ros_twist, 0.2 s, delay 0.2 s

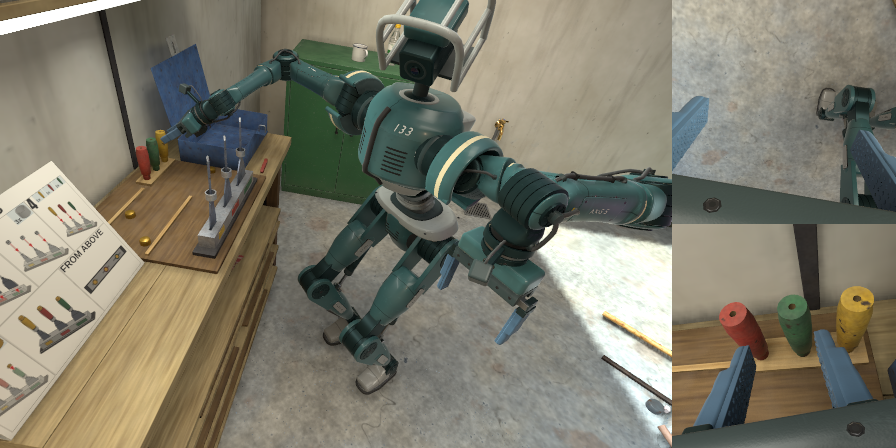R 526 -503 919, 67 -44 -60, -55 -84 0, 47. L 310 471 1044, 0 0 -100, 0 -100 0, 110. Base. Camera 755 639 1481, -50 -61 -61, -82 55 13

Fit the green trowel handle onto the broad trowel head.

right_twist: {linear: {x: 0.031, y: -0.025, z: -0.032}, angular: {x: -0.02, y: -0.03, z: -0.08}}
right_gripper: {position: 0.047}
left_twist: {linear: {x: 0.000, y: 0.000, z: 0.000}, angular: {x: 0.00, y: 0.00, z: 0.00}}
left_gripper: {position: 0.110}
cmd_vel: {linear: {x: 0.000, y: 0.000}, angular: {z: 0.00}}
